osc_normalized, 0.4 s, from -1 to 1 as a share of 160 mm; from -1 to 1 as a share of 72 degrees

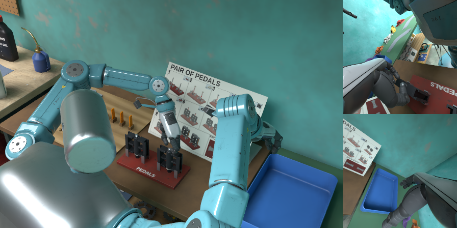R 422 -340 361, 0 0 -100, 97 -26 0, 96, tips 15 -12 123, 21 106 124, 4 106 125. L 495 10 127, 0 1 -100, 35 94 1, 13, tips 18 -27 107, 17 -67 108, 6 -43 74. Base. Camera -293 -671 1067, 61 52 -60, 66 -75 1

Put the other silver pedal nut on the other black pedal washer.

[0.000, 0.000, 0.000, 0.000, 0.000, 0.000, -1.00, 0.000, 0.000, 0.000, 0.000, 0.000, 0.000, 0.000, 0.000, 0.000, -0.003, -0.006, 0.000, -0.001, 0.001, 0.613, 0.73, 0.000, 0.000, 0.000, 0.000, 0.000, 0.000, 0.000, 0.000, 0.000, 0.000, 0.000, 0.000]
